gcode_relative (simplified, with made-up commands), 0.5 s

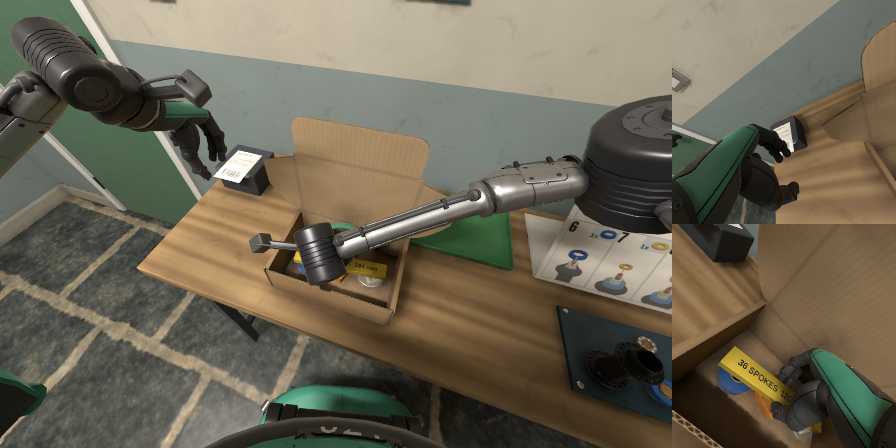R 399 22 39, -2 -10 -100, 99 -15 -1, 24, tips 15 28 124, 24 67 125, 7 67 125, -10 43 56, -22 42 51. L 482 262 218, 0 0 -100, -100 0 0, 36, tips 15 -21 124, 24 -72 125, 6 -72 125, -10 -40 65, -21 -39 59. Base. Head 5 45. Camera 135 7 507, 61 6 -79, 8 -100 -1

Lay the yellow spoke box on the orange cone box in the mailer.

T1 G91 G1 X-0.6 Y0.2 Z4.5 A0.0 B0.0 C0.0 S29.3
T1 M100 (thumb) -1.9 -22.7 6.8
T1 M100 (index) 1.2 11.2 2.8
T1 M100 (middle) 1.0 11.6 3.7
T2 G91 G1 X0.0 Y0.0 Z0.0 A0.0 B0.0 C0.0 S37.6
T2 M100 (thumb) 0.1 1.9 0.1
T2 M100 (index) 0.0 -1.8 0.0
T2 M100 (middle) 1.0 -1.9 0.0
